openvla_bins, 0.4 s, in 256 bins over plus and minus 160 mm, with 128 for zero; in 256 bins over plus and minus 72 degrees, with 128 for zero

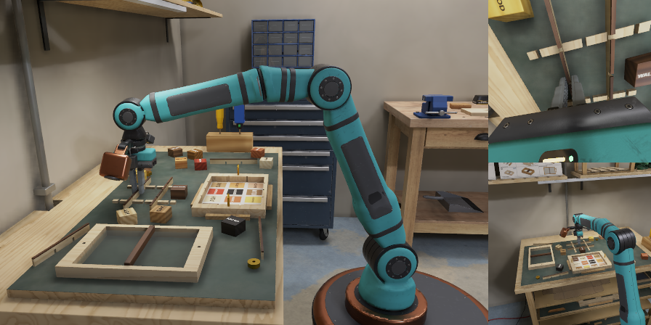R -311 79 1215, 1 96 29, 100 1 -9, 9. Base. Camera 466, -1 -96 -29

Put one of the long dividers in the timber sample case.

128 120 125 128 128 128 0 128 128 128
